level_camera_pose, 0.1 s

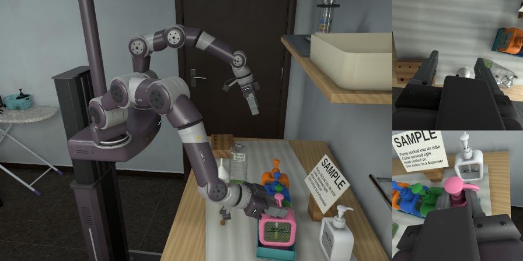R 227 555 706, 88 44 19, 16 10 -98, 31. L 243 430 1224, 34 94 -5, -16 0 -99, 72. Base. Camera 742, -1 40 92, 100 3 0
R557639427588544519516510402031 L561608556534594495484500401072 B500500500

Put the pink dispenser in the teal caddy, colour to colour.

R556641426588544518516510402000
